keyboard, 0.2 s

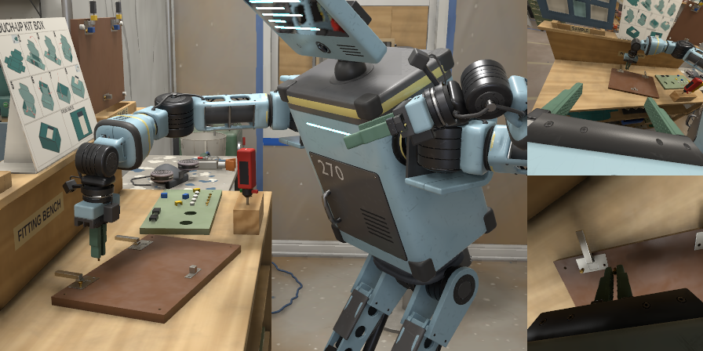R -365 524 1405, -5 100 3, 32 -1 95, 8. L 159 203 1092, -87 39 30, 33 1 94, 110. Base. Camera 600, 0 24 97, 100 0 0

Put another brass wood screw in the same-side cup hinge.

R> a5 f11 s16 x7
